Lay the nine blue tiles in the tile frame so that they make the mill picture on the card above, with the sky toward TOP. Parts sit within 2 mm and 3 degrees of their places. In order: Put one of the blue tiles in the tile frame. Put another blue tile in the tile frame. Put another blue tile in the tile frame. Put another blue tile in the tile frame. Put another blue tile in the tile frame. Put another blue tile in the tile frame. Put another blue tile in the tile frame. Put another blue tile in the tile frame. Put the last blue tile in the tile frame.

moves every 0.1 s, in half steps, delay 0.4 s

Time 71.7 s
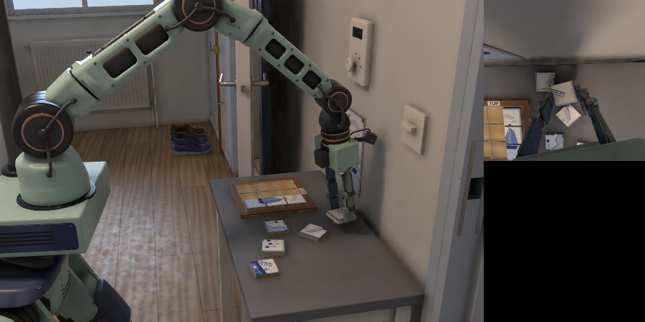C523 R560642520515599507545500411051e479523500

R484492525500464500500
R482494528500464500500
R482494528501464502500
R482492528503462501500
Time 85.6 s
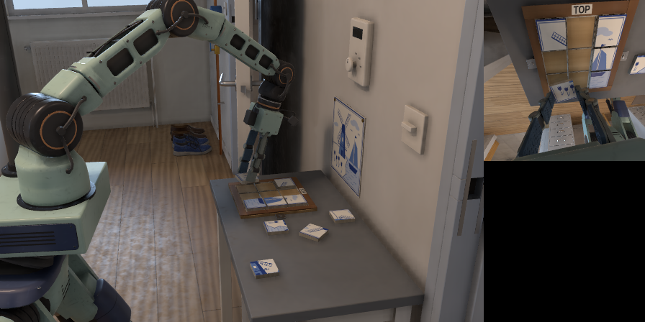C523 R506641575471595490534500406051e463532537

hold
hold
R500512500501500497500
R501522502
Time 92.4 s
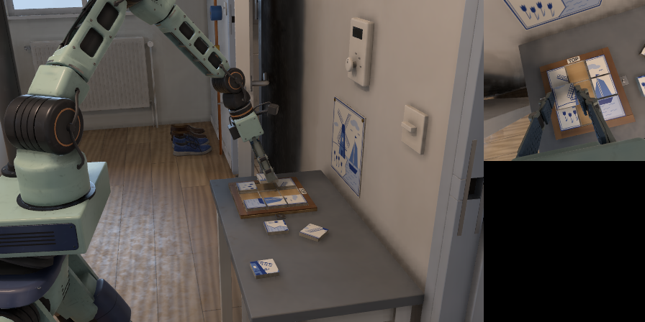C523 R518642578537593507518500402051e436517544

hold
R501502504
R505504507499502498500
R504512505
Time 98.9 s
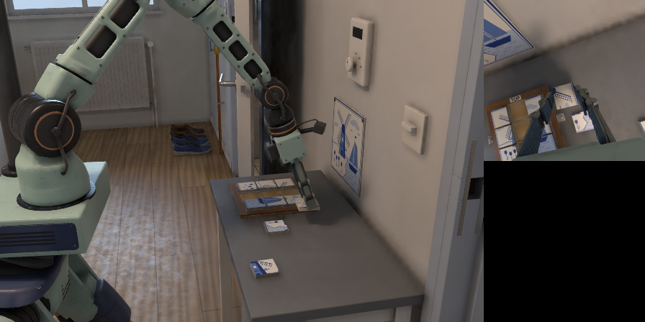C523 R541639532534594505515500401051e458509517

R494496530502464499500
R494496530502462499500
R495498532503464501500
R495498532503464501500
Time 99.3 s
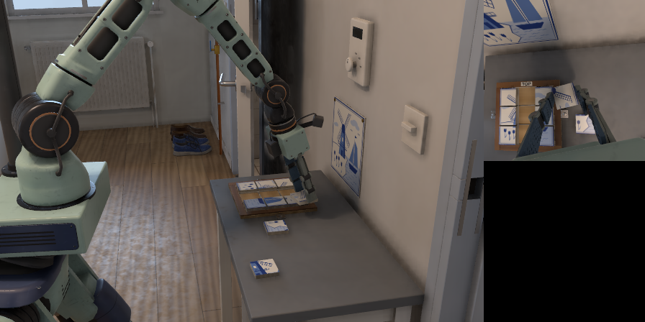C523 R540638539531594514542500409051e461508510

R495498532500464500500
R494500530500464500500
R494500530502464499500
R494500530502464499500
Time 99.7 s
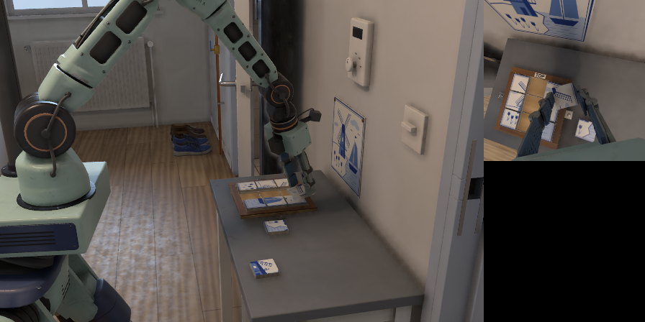C523 R539637545526594522565500424051e465509503

R494502530502464499500
R492504531503464501500
R494504530503464501500
R495504532502464499500
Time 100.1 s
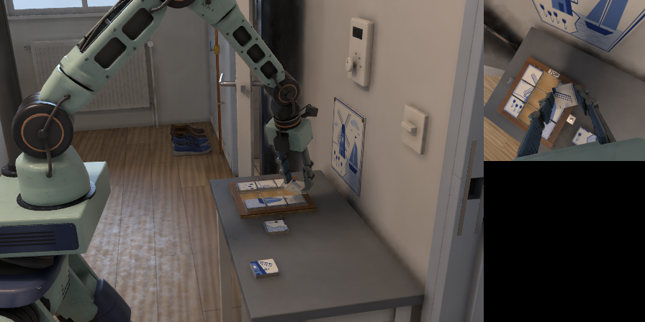C523 R538637552519594528584500445051e469511499

R494506530502464499500
R494508530502464499500
R495510527500464500500
R494512524500464500500
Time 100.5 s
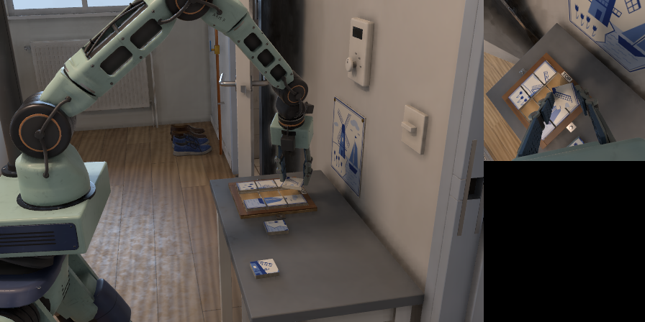C523 R536638559510594533596500471051e475516496

R495514517502464499500
R498514511502466499500
R500514506502480499500
R499512503
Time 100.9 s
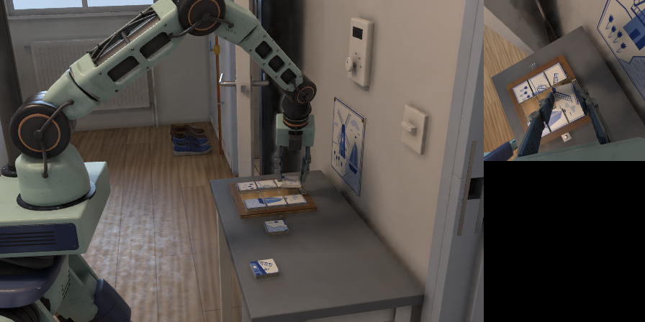C523 R535640565500594534600500499051e480523496

hold
R500502500
hold
hold
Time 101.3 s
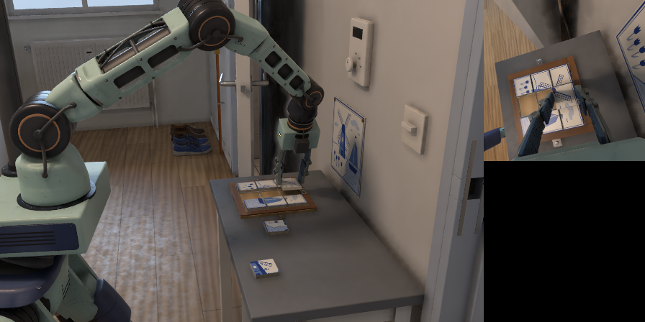C523 R535643567494594534598500518051e484529495

R502512499499500496500
R502526499
R500526500
R500516500499500498500
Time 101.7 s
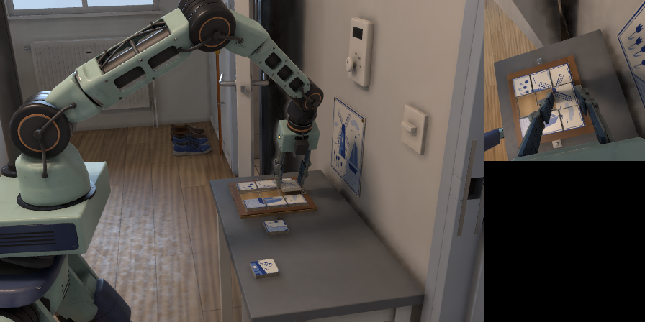C523 R535644567494594534598500518051e484530495

R500510500
R500506500498500501513
R500506500
R500506500
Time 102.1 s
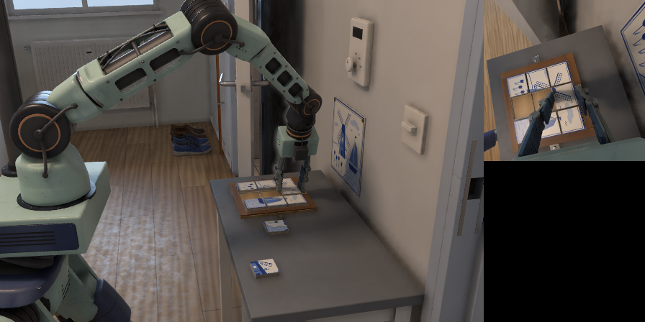C523 R535648567495594533598498518051e485531496

hold
R500498500
R500486500
R499472498e487480500
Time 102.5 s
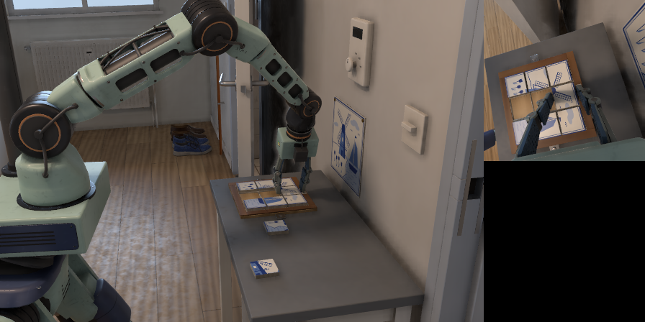C523 R535649567495594532598499518063e485532497

R495464481
R489464459
R484468433
R479474418
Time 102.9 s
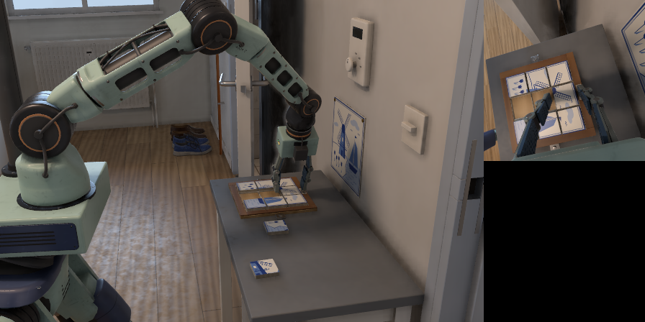C523 R535647567496594533598498518064e485531497

R478484412498502501500
R477492408
R475498409499500503500
R476504411
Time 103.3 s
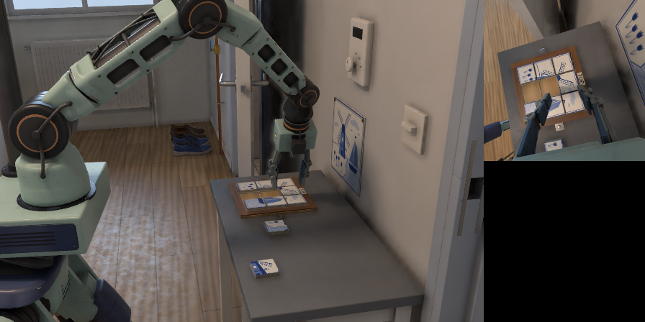C523 R532640556496594533598498518064e481523491

R479512418499502503500
R481520424
R486524443
R491524465
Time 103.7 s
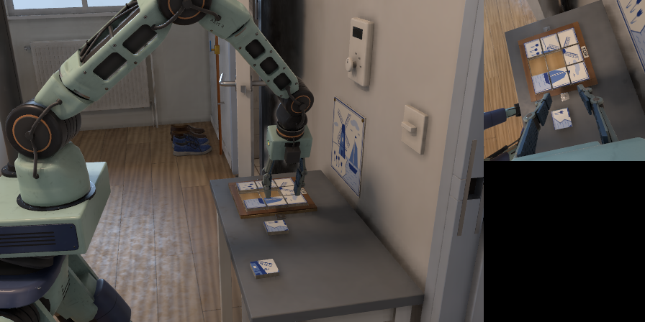C523 R526639536496595532599498517064e476515478

R496516484
R499506496498500501500
hold
R500500500
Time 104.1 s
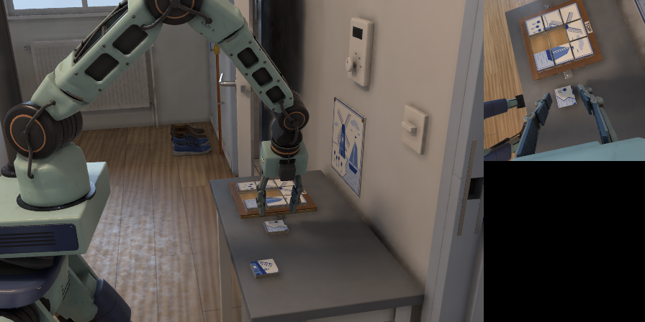C523 R522643522496595532599499516064e473514468

hold
hold
hold
R502500499
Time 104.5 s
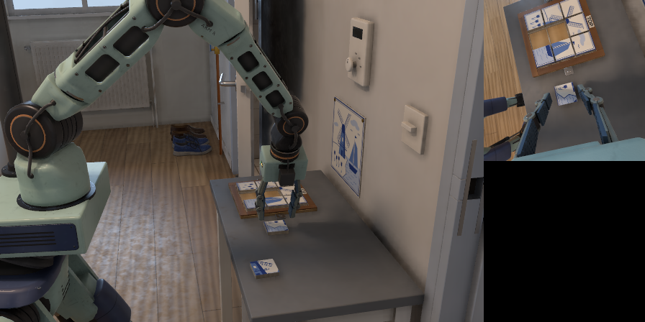C523 R522645521495595531599500516064e474515467

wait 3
R499518503
R498534505
R499532503
R500522500500502500500
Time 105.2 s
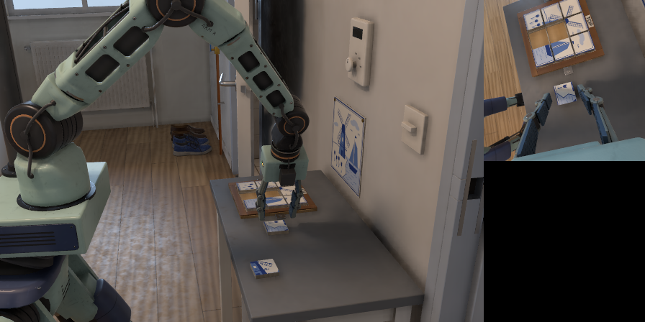C523 R522644520495595531599500516064e474515468

R500512500
hold
hold
R498500501500500500482
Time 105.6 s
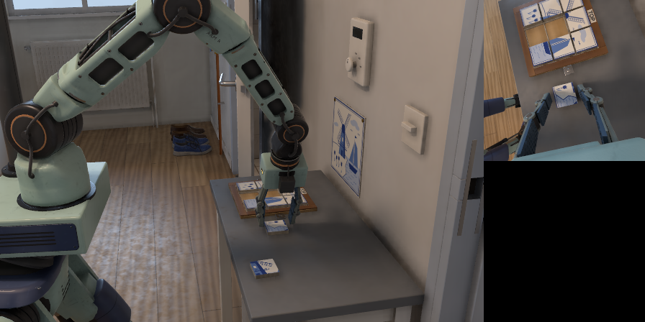C523 R522650521495595531599500516064e477518468

hold
hold
hold
R500496500500500500490
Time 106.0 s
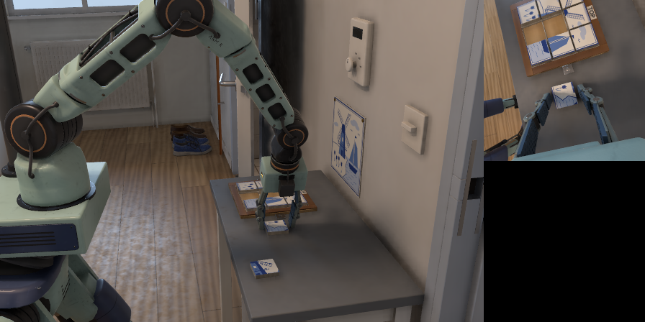C523 R522651521495595531599500515064e478519468

R500484500500500500490
R499470504500500500490
R492462520
R484460542500498500500
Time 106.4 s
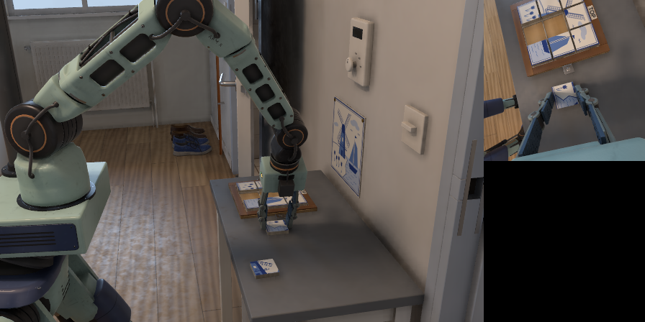C523 R522651521495595531599500515051e478519468

R475464567
R469470584498498501500
R465480591
R465488591500498500500
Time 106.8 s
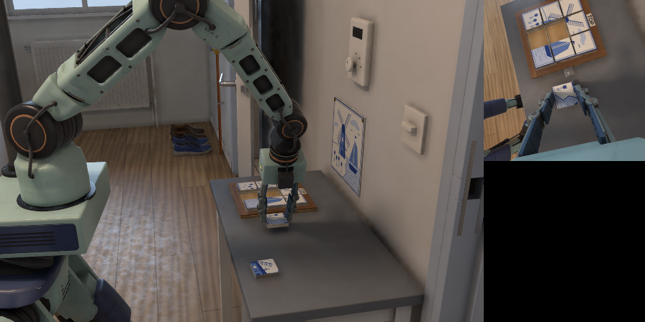C523 R521646523495595531599500515051e475515469

R465498590
R466506587503498501500
R473518572
R483526547
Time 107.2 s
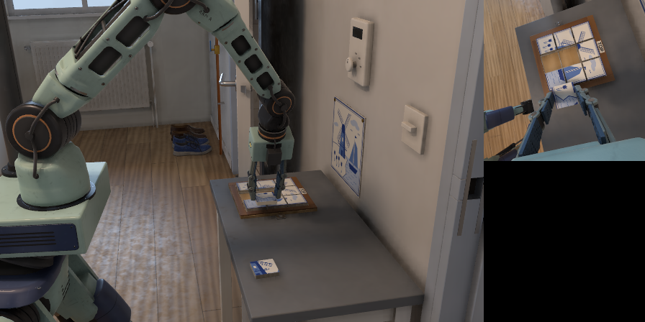C523 R515639540495595530599500516051e471511480

R491522522
R496516508500498500500
hold
hold
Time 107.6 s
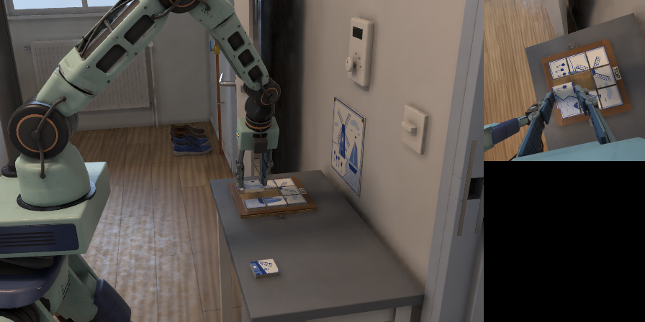C523 R508641559494595531598500518051e472512491

hold
R500514500501502497500
R500526500
R500526500
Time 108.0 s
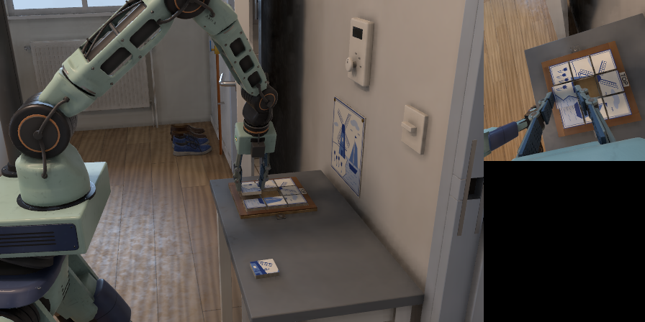C523 R507644562494595531598500519051e474515494

R502516499
R500508500499500498500
R500506500499500498513
hold
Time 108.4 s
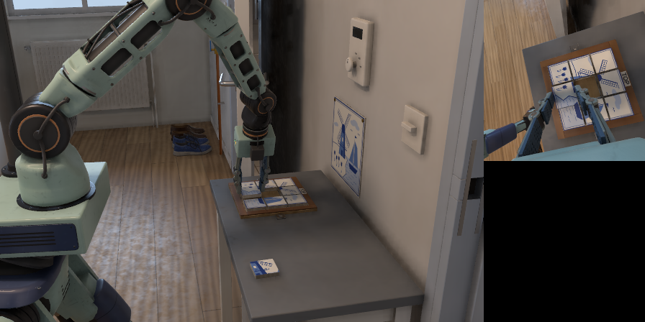C523 R507647562495595532598499518051e475516494

hold
hold
R500498500
R500486500
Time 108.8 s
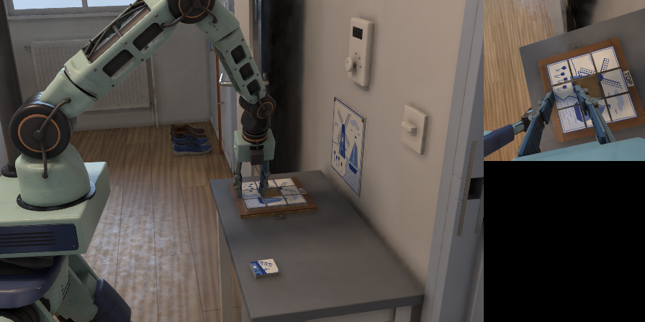C523 R507649562496595532598498518051e475517495

R499472498498502501500
R500464483496516501500
R502466465494530502500
R504468447494534502500
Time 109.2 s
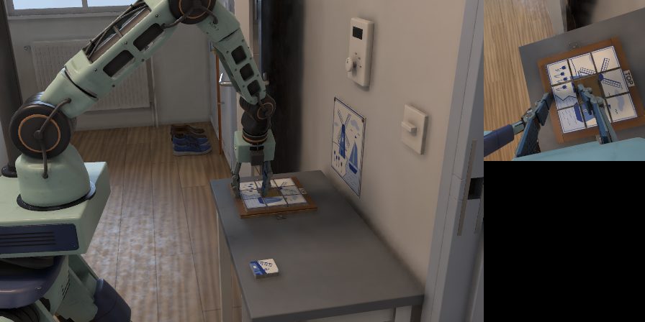C523 R507650562496595531598499518064e476517495

R506472434492536503500
R507478427492534503500
R506484423494534502500
R504488424496534501500
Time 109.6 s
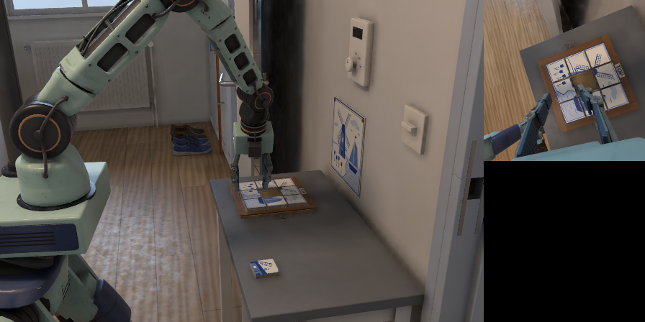C523 R507643559498596530600500506064e470511494

R505490421494536502500
R506492423494536502500
R505494421496536501500
R505496421497536499500
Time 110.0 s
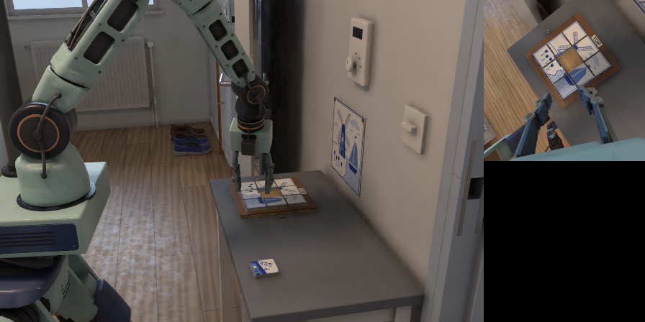C523 R508637543505597525598501480064e462503490

R505496421497536499500
R505498421497536499500
R506502423497536499500
R506504423497536499500
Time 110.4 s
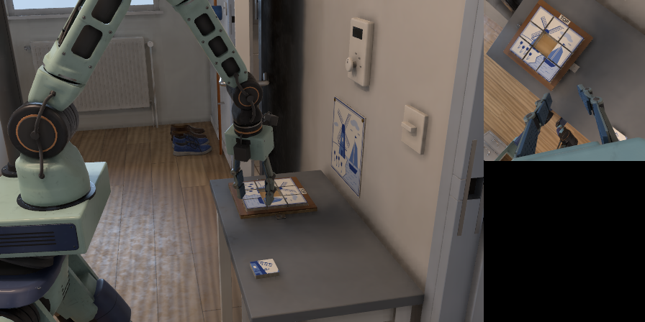C523 R509635526510597521589501454064e455498485

R506506423499534498500
R505508421501534497500
R504512424501536497500
R505516428501536497500
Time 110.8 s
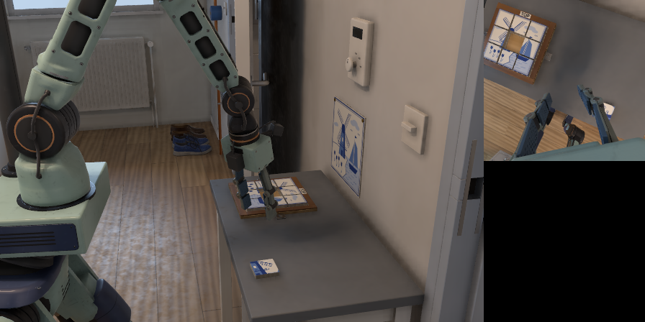C523 R510635508517597517572499431064e451495481

R505522432501536497500
R505526445501536496500
R501528463502532495500
R500524483501520497500
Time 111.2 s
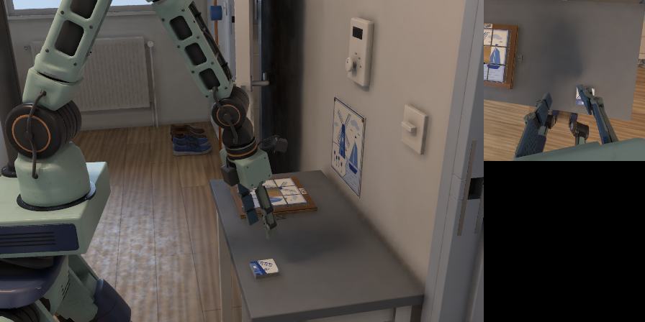C523 R511637491523597512550499414064e450495476

R500514494
R501506502
R501502502
hold
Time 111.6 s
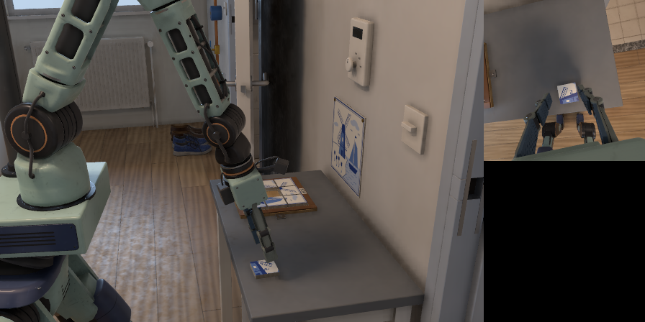C523 R511642479528596508526500403064e453497471

R500500500
R500502500
R502516499
R504528499
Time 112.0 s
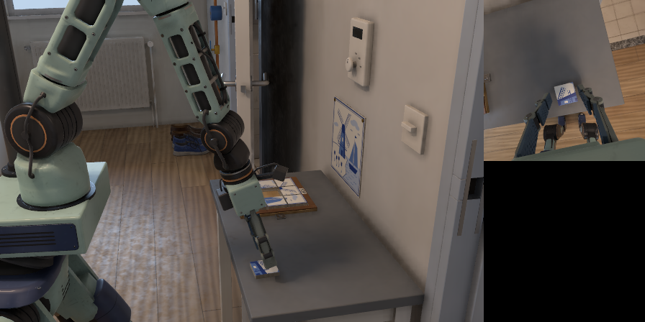C523 R512644478528596507523500403064e455498471

R504528499
R502518499
R500508500
R500504500
hold
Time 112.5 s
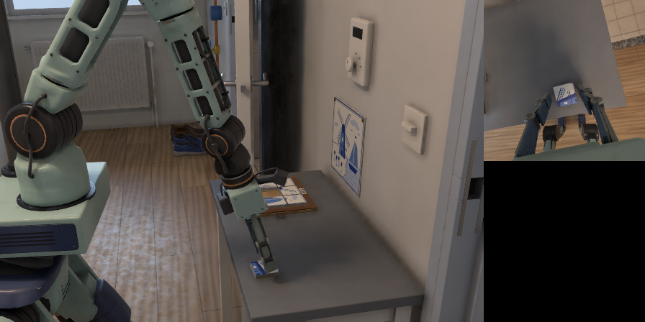C523 R512648478528596507523500403064e458500469

hold
R500500500500500500482
hold
hold
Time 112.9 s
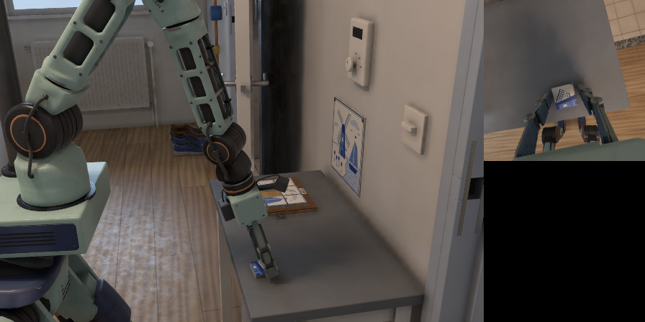C523 R512650478528596507523500403064e460502468

hold
hold
hold
R498498501500500500490
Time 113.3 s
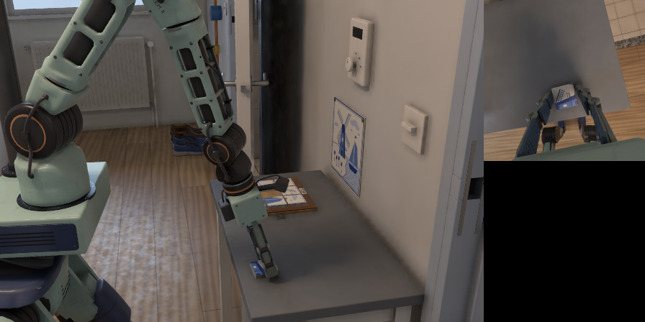C523 R512650478528596507523500403052e460502468

R498484501500500500490
R501470502500502500490
R503466514500514500500
R502468529500528500500
R503472544498532501500
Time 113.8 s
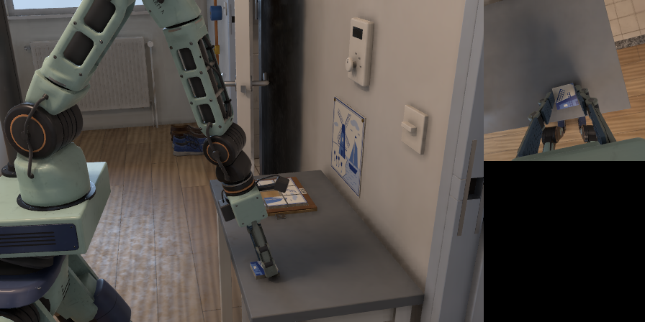C523 R512650478528596507523500403051e460502468

R504476552498532501500
R507478559497532499500
R506482562497530499500e469504601
R505486566498530501500e469510595
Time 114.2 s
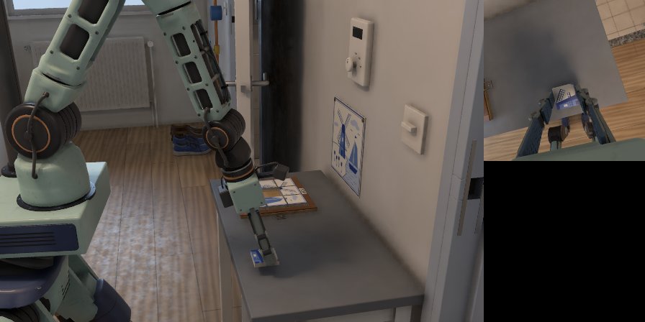C523 R512643481529596504513500401051e455497477

R506488570498534501500
R506490574498536501500
R507490576499534498500
R507492576499534498500
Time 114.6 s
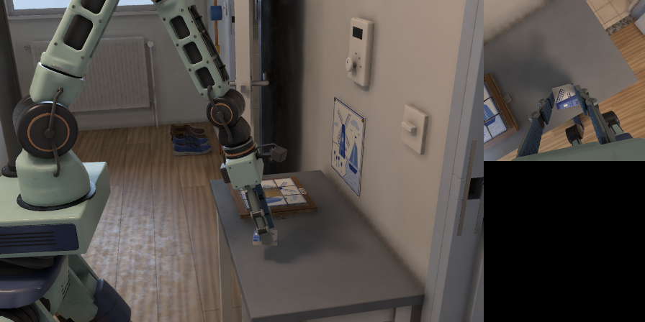C523 R514638494529596497489500401051e448496500

R506494574499536498500
R506496574500536500500
R504500575500534500500
R507500576500534500500
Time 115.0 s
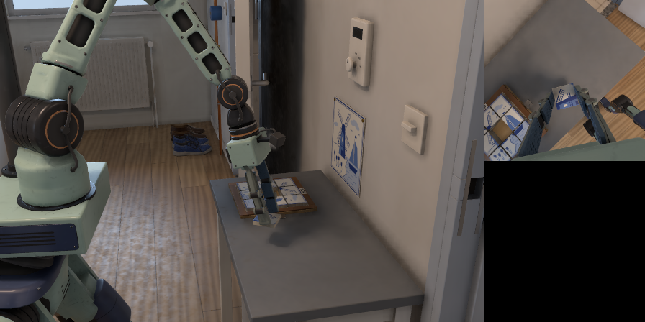C523 R515636510527596489463500407051e440501521

R507502576500536500500
R506504574500536500500
R505506573500534500500
R505506573502534499500
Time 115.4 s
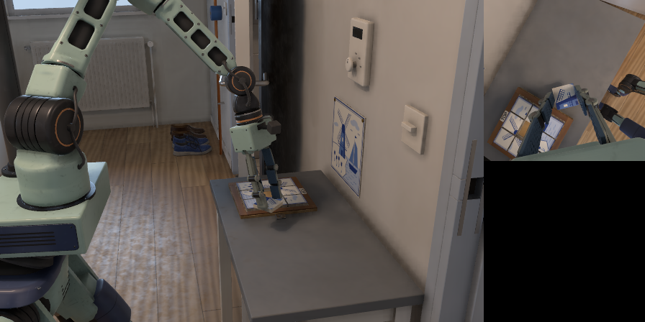C523 R517635526523596482440500420051e434511538

R506510574502536499500
R507514572500536500500
R508518567500534500500e517564530
R505522560502534499500
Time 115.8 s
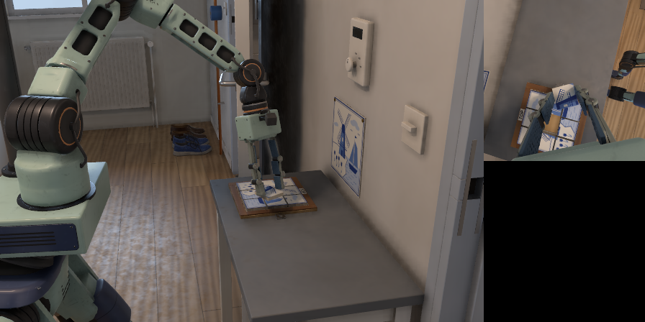C523 R519635542518595476421499439051e432522549

R502528546502534499500
R501526527500528500500
R502520510500514500500
R501512502
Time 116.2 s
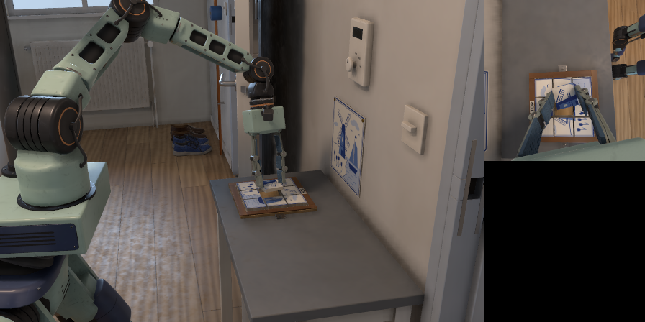C523 R520638558511595472407499463051e435536557

R500504500502500499500
hold
hold
R500508500501500497500
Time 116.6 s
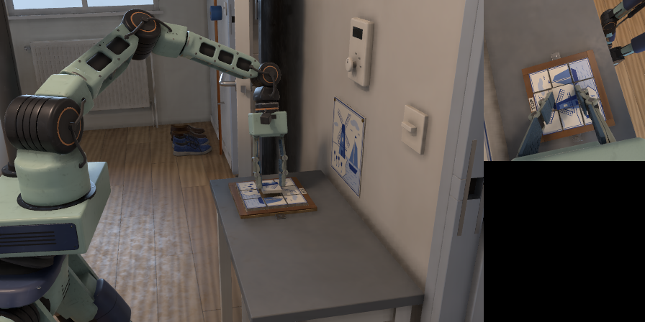C523 R521643565505595470402500482051e439545559

R500516500
R500514500
R500510500
R500506500
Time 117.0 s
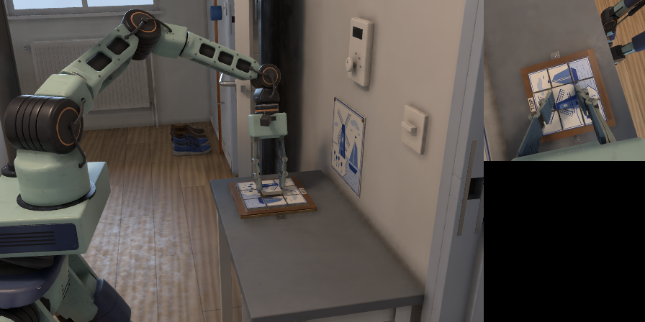C523 R521644565505596471402500482051e439545559

R500502500500500500513
R500502500
hold
hold
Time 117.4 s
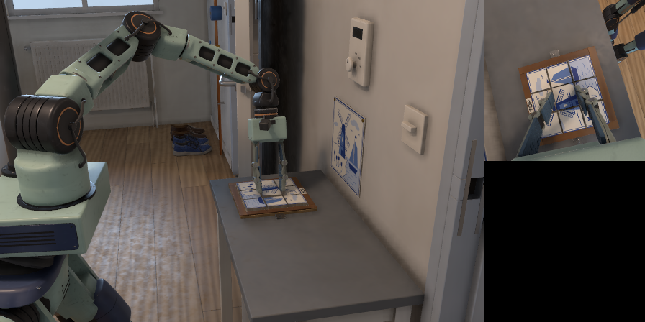C523 R521647565506596472402501482051e439546560

R500498500
R500486500
R497472499502500499515
R486464490511498496500
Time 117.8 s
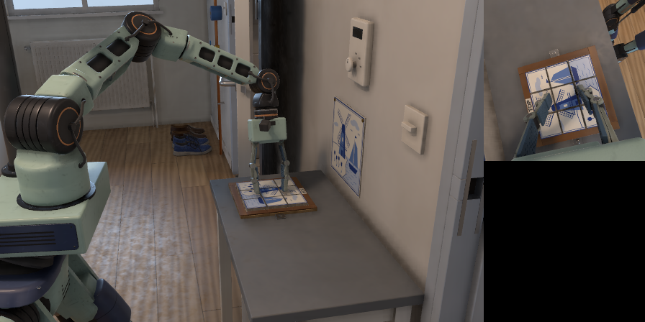C523 R521647565506596472402501482064e439546560

R473458480522498490500
R459444470526498488500
R453434466524498489500e437394451
R453432466524498489500e441396437
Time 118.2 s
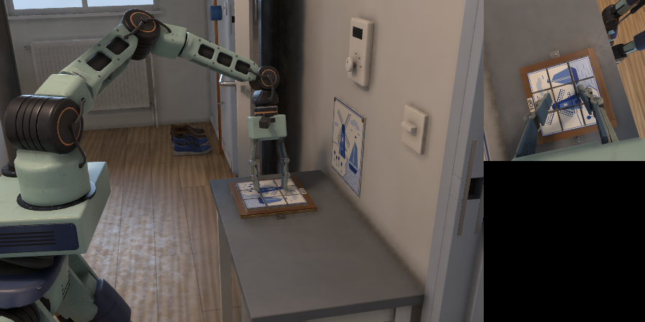C523 R520644565507596472402501482065e438544559

R455430463526498490500e448396421
R455434465526498490500e456404410
R461442469523498492500
R468456476523498492500
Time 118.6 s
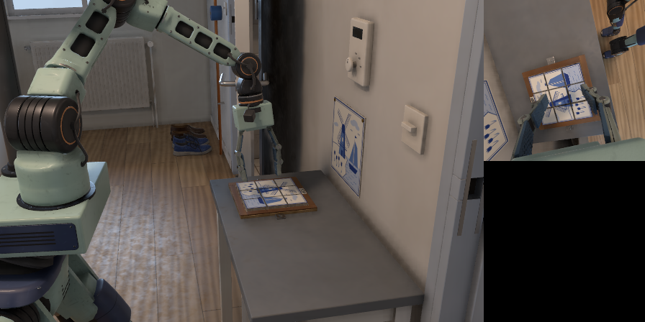C523 R513633560515598490403513481079e426522551

R476470481523498492500
R488484490513498495500
R497496497504500499500
hold
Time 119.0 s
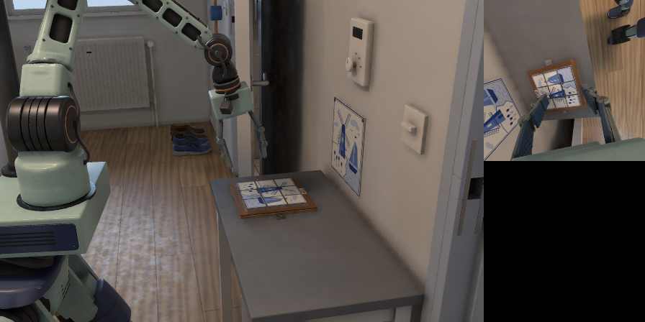C523 R503618552523597510405525483079e415500531

hold
R500498500
hold
hold
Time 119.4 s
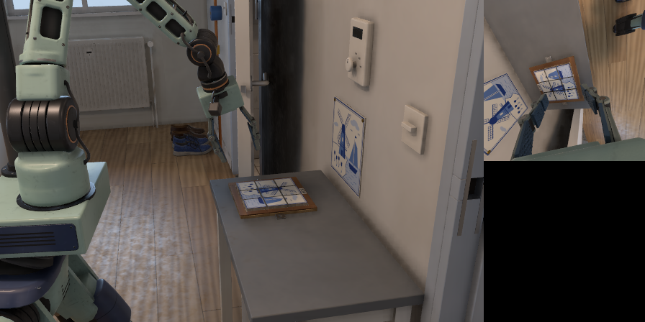C523 R499614550528594521406531485079e414493518

hold
hold
hold
hold
